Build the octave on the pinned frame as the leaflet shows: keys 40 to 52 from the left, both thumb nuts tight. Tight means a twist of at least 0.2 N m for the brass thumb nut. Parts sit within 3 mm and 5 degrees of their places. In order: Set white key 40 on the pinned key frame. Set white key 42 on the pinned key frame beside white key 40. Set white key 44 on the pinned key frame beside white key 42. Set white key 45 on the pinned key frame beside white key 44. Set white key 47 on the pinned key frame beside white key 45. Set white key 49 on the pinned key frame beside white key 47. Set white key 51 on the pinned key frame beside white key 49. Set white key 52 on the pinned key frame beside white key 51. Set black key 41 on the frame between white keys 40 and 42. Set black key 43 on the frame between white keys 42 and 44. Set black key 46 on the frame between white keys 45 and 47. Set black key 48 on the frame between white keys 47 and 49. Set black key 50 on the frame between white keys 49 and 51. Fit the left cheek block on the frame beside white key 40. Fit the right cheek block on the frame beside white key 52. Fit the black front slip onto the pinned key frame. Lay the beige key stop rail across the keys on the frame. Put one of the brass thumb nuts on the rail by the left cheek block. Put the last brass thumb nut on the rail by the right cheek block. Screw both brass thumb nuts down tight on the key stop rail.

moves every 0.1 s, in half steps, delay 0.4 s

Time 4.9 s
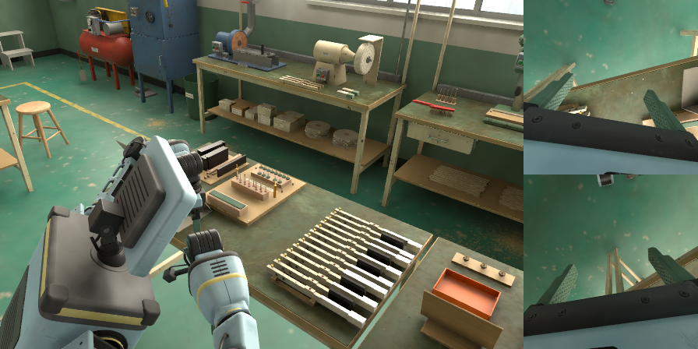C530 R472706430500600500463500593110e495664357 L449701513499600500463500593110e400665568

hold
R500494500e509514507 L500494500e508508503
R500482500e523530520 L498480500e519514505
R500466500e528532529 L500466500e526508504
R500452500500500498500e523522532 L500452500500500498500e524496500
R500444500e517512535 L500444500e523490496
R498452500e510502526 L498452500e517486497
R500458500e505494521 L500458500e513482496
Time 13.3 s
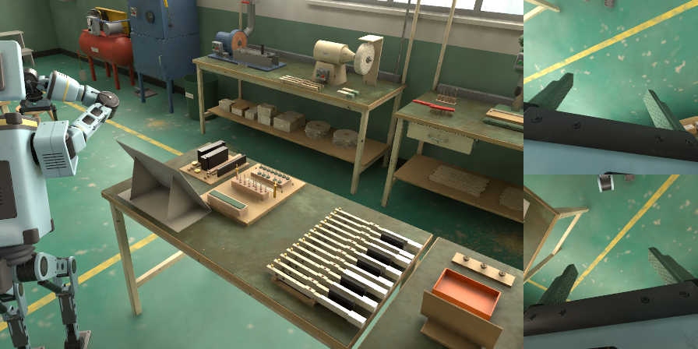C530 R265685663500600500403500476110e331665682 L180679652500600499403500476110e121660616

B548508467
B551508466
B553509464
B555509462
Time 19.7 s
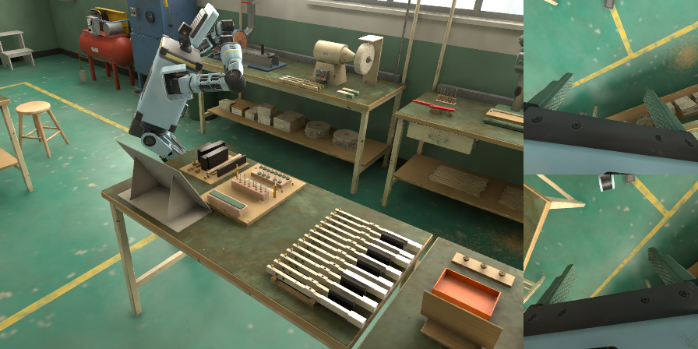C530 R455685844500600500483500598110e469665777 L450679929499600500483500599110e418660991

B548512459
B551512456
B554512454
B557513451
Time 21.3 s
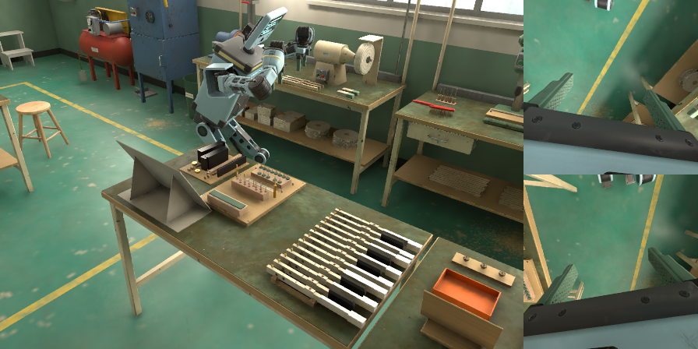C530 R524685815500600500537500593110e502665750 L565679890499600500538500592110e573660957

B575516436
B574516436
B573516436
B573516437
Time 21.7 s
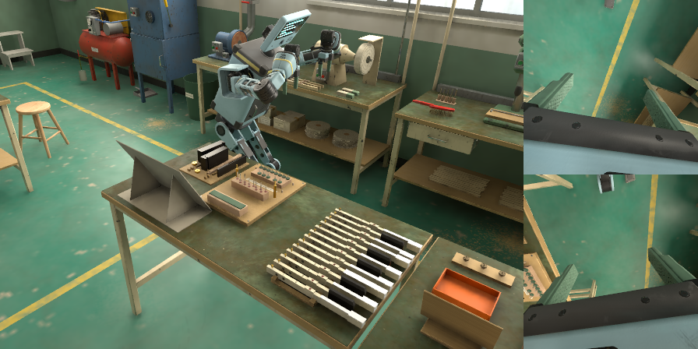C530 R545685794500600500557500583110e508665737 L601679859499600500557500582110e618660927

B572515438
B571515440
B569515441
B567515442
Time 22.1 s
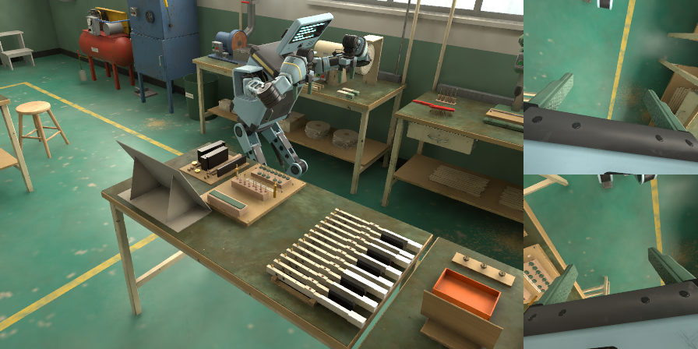C530 R558685775500600500570500572110e512665723 L624679829499600501570500571110e657660889

B565515444
B563514446
B561513448
B558513449
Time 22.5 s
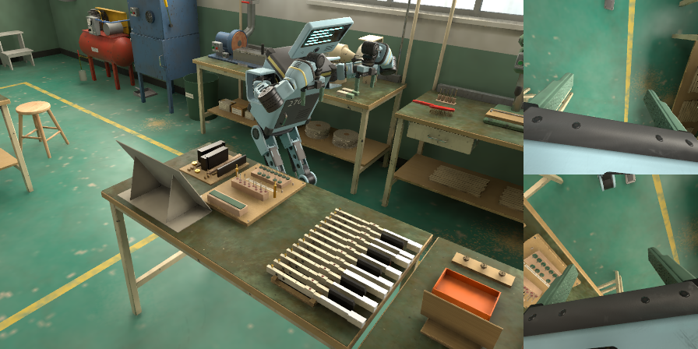C530 R569685749500600500583500556110e514665709 L645679788500600501583500556110e686660846

B555513452
B552512455
B549512458
B546511460
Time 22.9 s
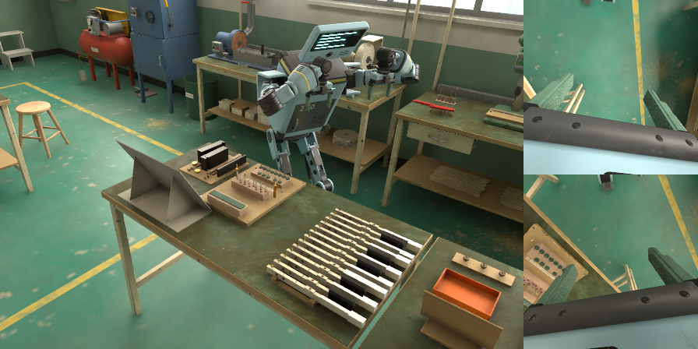C530 R574685727500600500591500542110e513665697 L655679754500600501591500541110e705660803

B543510463
B539509466
B535509470
B531508473
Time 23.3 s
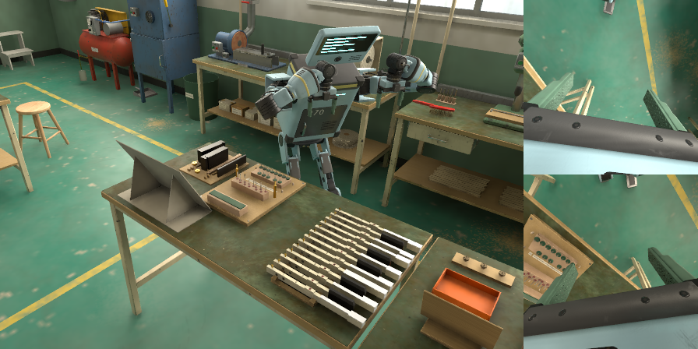C530 R575685709500600500596500530110e511665687 L659679725500600501596500529110e716660766

B527507476
B523506480
B519505483
B515504487
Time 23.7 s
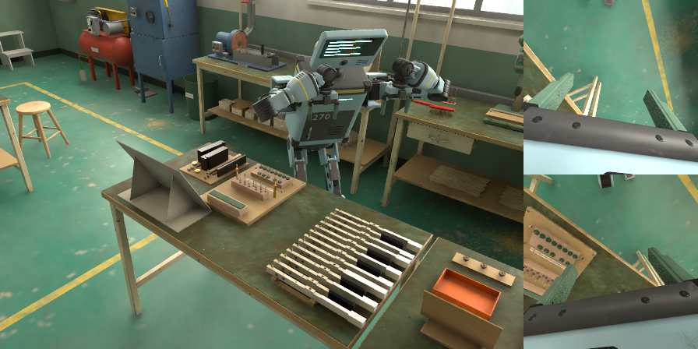C530 R574685695500600500598500520110e508665680 L660679703500600501598500519110e720660737

B511503490
B507502494
hold
B501501496
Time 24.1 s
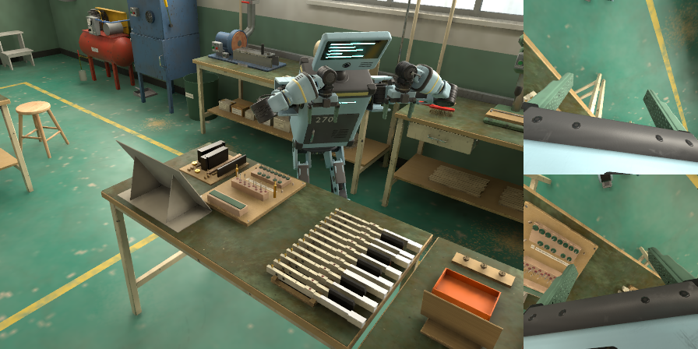C530 R573685688500600500599500514110e506665675 L659679690500600501599500514110e721660719

B501503490
B501505482
B502507474
B503509467
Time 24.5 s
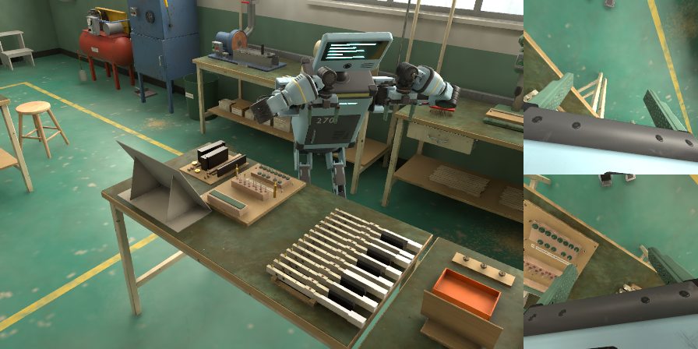C530 R573685686500600500599500513110e505665674 L659679687500600501599500512110e721660713

B503511460
B504512454
B504514447
B505515442
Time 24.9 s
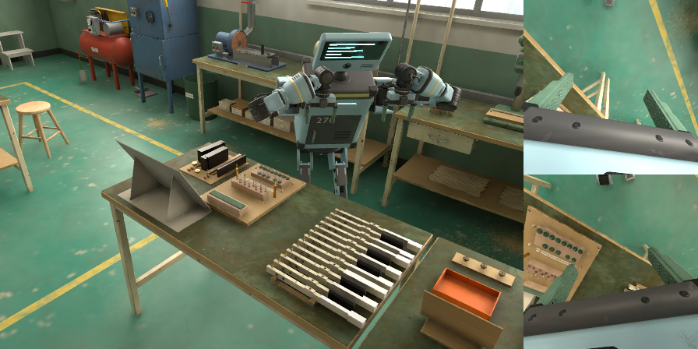C530 R570685687500600500600500507110e503665678 L656679683500600501600500506110e720660707

B505517436
B506518432
B506519427
B507520424
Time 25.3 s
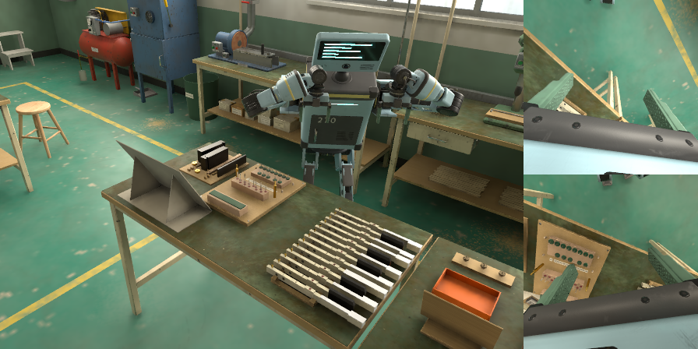C530 R563685691500600500600500492110e496665691 L647679674500600501600500491110e715660690

B507520421
B507521418
B508522416
B508522416
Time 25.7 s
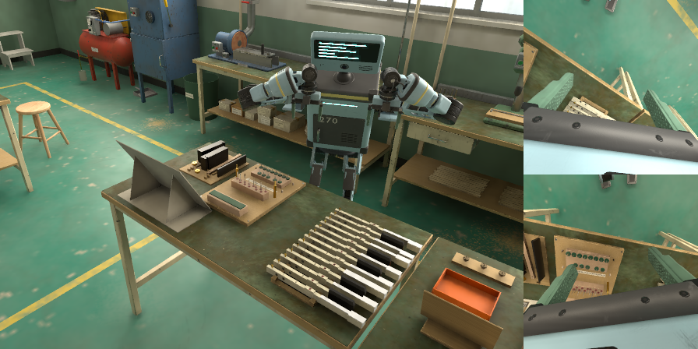C530 R555685697500600500596500471110e489665711 L633679664500600501596500471110e703660665

B508522416
B507522416
B507521416
B507521418
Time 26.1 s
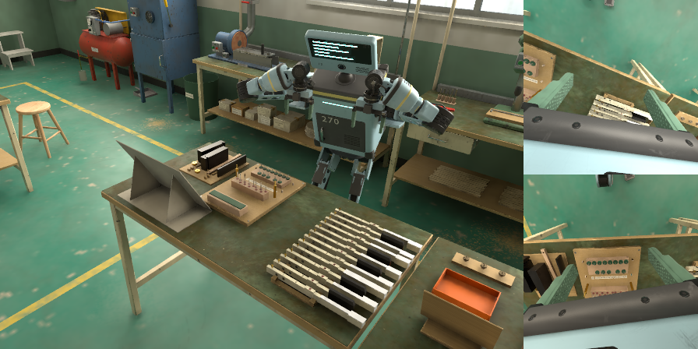C530 R546685708500600500586500449110e486665736 L614679655500600501586500448110e683660640

B507521421
B507520424
B507519427
B506518432
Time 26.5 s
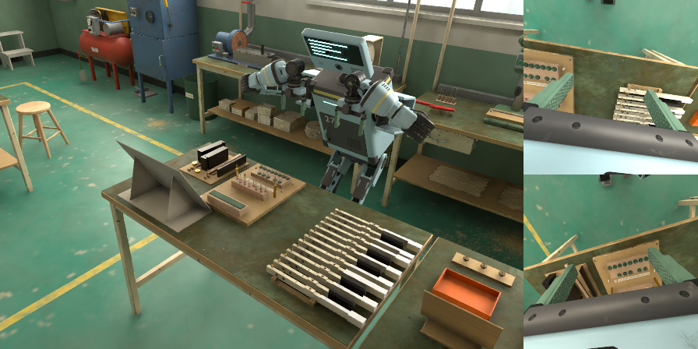C530 R541685720500600500570500429110e489665763 L594679652501600501570500428110e656660620

B505516437
B504515442
B504514448
B504512454
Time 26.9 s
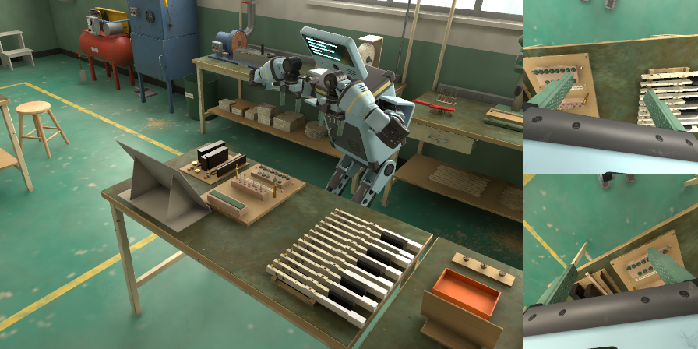C530 R538685731500600500553500415110e498665785 L575679653501600500552500415110e628660608

B503510461
B502508468
B502507475
B502505482
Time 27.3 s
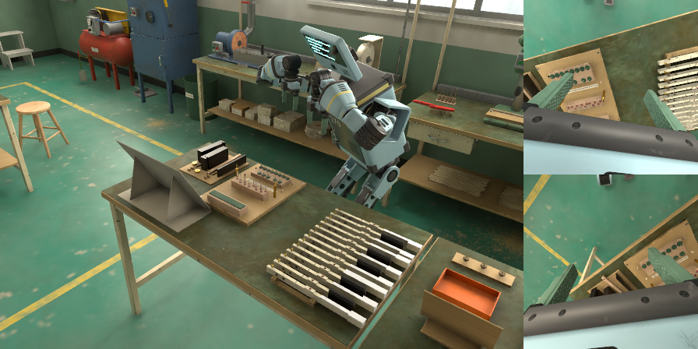C530 R539685740500600500538500407110e509665801 L561679657501600500537500407110e605660604

B501503490
hold
hold
hold
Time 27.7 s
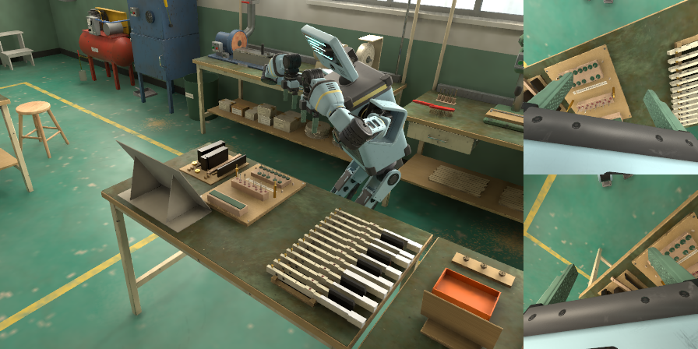C530 R539685745500600500529500404110e516665809 L554679660501600500528500404110e591660603

hold
hold
B502501501
B509506506
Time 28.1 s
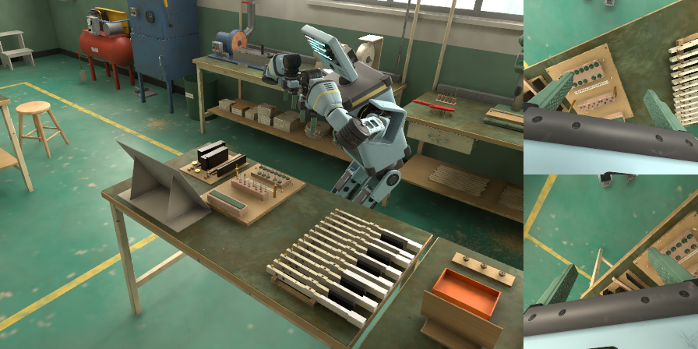C530 R539685745500600500528500404110e517665810 L554679661501600500527500404110e589660603

B520514514
B532523522
B540529528
B545532532
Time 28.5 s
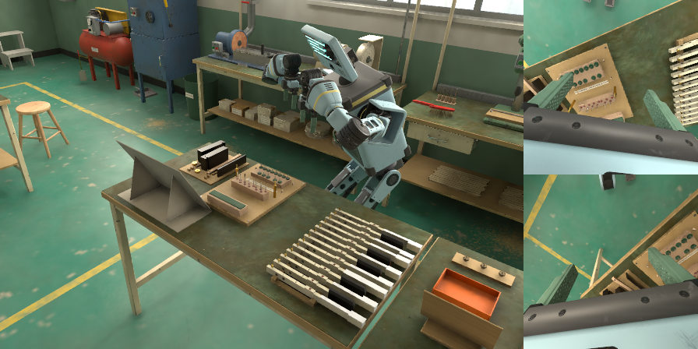C530 R539685745500600500528500404110e517665810 L553679660501600500528500404110e589660603

B545532532
B542530530
B536526526
B527519519
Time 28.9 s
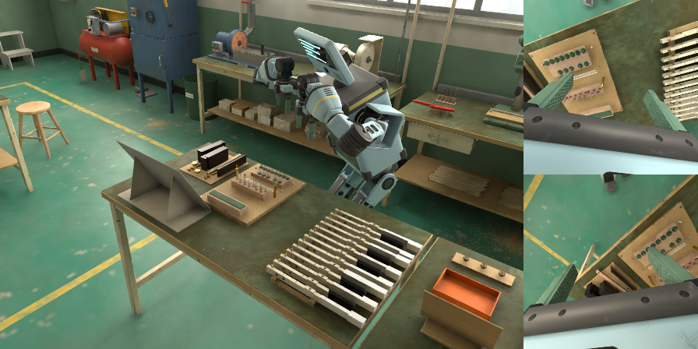C530 R530685728500600500534500406110e503665791 L549679644501600500533500406110e588660589

B515511511
hold
hold
hold
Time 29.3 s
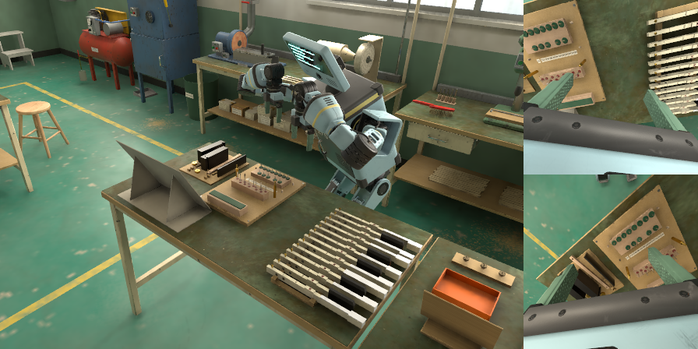C530 R516685698500600500543500410110e485665762 L543680617501600501542500409110e588660568

hold
hold
hold
hold
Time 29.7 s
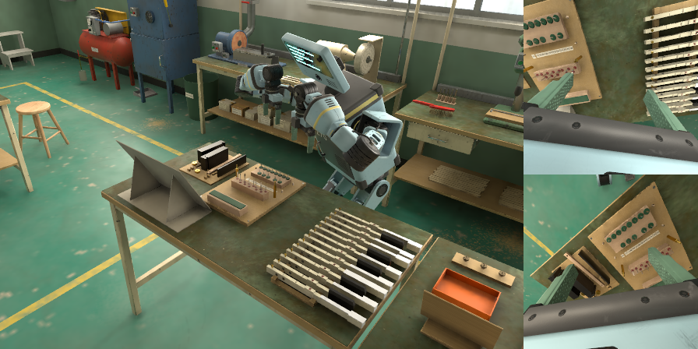C530 R515685696500600500544500410110e482665755 L544679615501600500543500410110e588660563

hold
hold
hold
R487506504500502500500e501494518 L506508485500508500500e517498493
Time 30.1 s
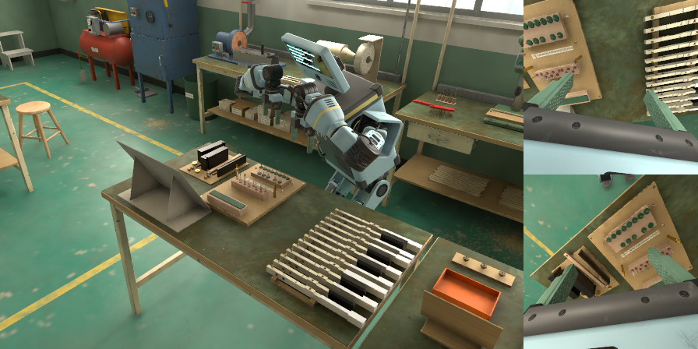C530 R515685695500600500544500410110e482665755 L543679614501600500543500410110e588660563

R470514511500506500500e506488541 L515520468500518500500e547498483
R442524521500512500500e511486569 L528538440500532500500e583500475
R418534530500518500500e517484586 L538552415500546500500e612504471
R403540535500520500500e524480591 L544560400500556500500e619520474
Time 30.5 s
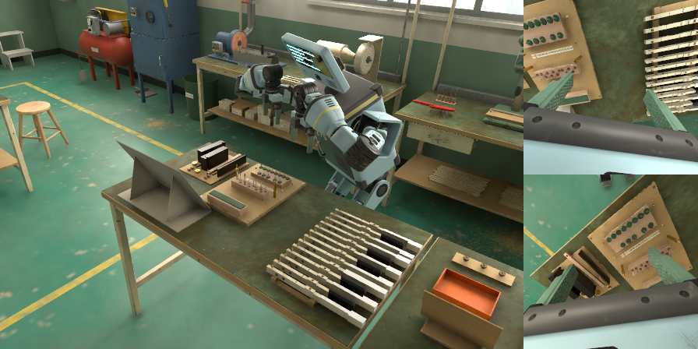C530 R515685695500600500544500410110e482665755 L543679614501600500543500410110e588660563

R395542538500522500500e524486579 L547564396500558500500
R391544537498522500500e517508559 L547568394498560500500
R391546537500522502500 L545568392498560500460
R397544536500520502500 L547566394498560500460
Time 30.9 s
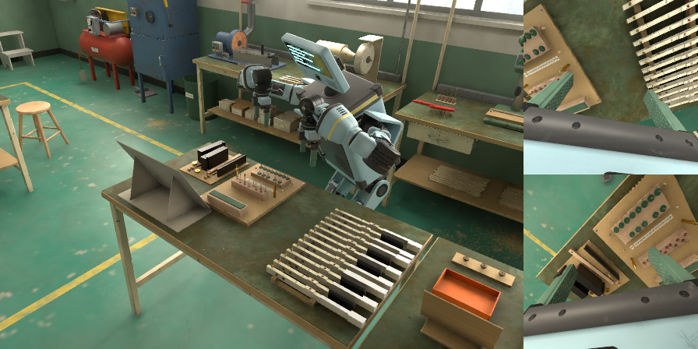C530 R501691700500600500534500406110e484662769 L550688600501600501517501401110e605660558

R408540534500518500500 L547566394498558500460
R433528524500514500500 L544566404500554500460
R459518514500510502500 L537568417500548500460
R481508505 L525562443498534500466
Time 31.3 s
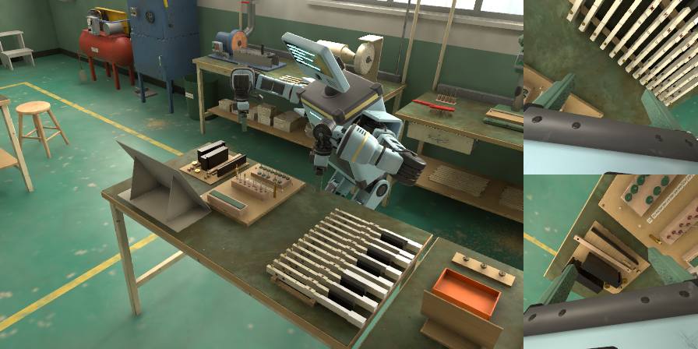C530 R478701708500600500519500402110e488663782 L560703577501600501473501404096e628669556

L513552470498518500500
L504530488498508500500
hold
L500500500
